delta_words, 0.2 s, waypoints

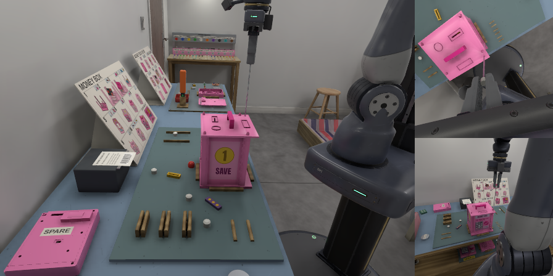R 126 99 722, 0 100 -1, 23 1 97, 9. Base. Camera 443, 2 44 90, 100 -4 0

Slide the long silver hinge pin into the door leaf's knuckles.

R down 11 close 4 B500500500
